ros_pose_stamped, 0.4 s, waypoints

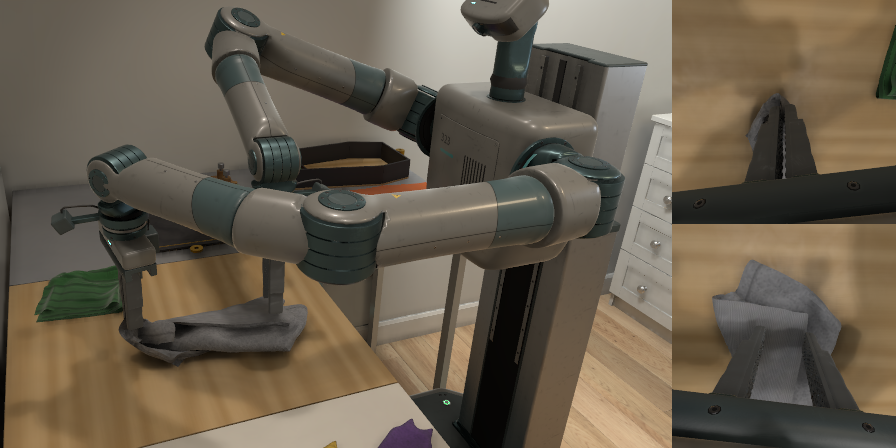R 494 1 827, 0 0 -100, 13 99 0, 43. L 731 4 837, -1 -9 -100, 18 -98 9, 4. Base. Camera 804 915 1423, -38 -82 -42, -92 40 6
right_pose: {position: {x: 0.4938, y: 0.0009, z: 0.8269}, orientation: {x: -0.065, y: -0.998, z: -0.001, w: 0.001}}
right_gripper: {position: 0.0429}
left_pose: {position: {x: 0.7309, y: 0.0040, z: 0.8366}, orientation: {x: 0.995, y: 0.090, z: -0.007, w: 0.045}}
left_gripper: {position: 0.0043}
base: {forward: 0.0000, left: 0.0000, turn_left: 0.000}

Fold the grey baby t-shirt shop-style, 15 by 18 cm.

right_pose: {position: {x: 0.4905, y: -0.0013, z: 0.8230}, orientation: {x: -0.064, y: -0.998, z: -0.001, w: 0.001}}
left_pose: {position: {x: 0.7309, y: 0.0040, z: 0.8366}, orientation: {x: 0.994, y: 0.095, z: -0.003, w: 0.047}}
left_gripper: {position: 0.0000}
base: {forward: 0.0001, left: -0.0002, turn_left: 0.000}
